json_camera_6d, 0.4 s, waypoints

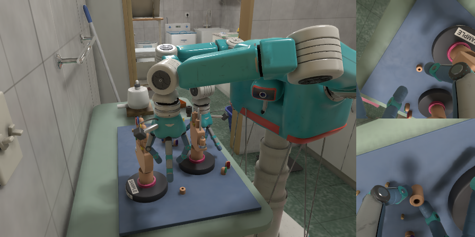R 87 88 985, 2 91 42, -75 29 -59, 17, tips 0 -15 123, 95 0 110, 0 16 123, -94 0 110. L -23 102 643, 1 91 41, -100 3 -5, 35, tips 0 24 123, 96 0 108, 0 -24 123, -96 0 108. Base. Camera 526, -1 -91 -41
{"right": {"position": [0.087, 0.088, 0.985], "rotation": [0.657, 0.306, -0.689, -0.754, 0.286, -0.592], "gripper": 0.017, "thumb": [0.000, -0.015, 0.123], "index": [0.095, 0.000, 0.110], "middle": [0.000, 0.016, 0.123], "ring": [-0.094, 0.000, 0.110]}, "left": {"position": [-0.023, 0.102, 0.643], "rotation": [0.058, 0.411, -0.910, -0.998, 0.033, -0.048], "gripper": 0.035, "thumb": [0.000, 0.024, 0.123], "index": [0.096, 0.000, 0.108], "middle": [0.000, -0.024, 0.123], "ring": [-0.096, 0.000, 0.108]}, "base": [0.000, 0.000, 0.000]}

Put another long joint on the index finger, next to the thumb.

{"right": {"position": [0.087, 0.086, 0.984], "rotation": [0.657, 0.306, -0.689, -0.754, 0.286, -0.592], "gripper": 0.000, "thumb": [0.000, -0.010, 0.122], "index": [0.095, 0.000, 0.109], "middle": [0.000, 0.008, 0.120], "ring": [-0.095, 0.000, 0.109]}, "left": {"position": [-0.023, 0.102, 0.643], "rotation": [0.058, 0.411, -0.910, -0.998, 0.033, -0.048], "gripper": 0.034, "thumb": [0.000, 0.024, 0.123], "index": [0.096, 0.000, 0.109], "middle": [0.000, -0.024, 0.123], "ring": [-0.096, 0.000, 0.109]}, "base": [0.000, 0.000, -0.001]}
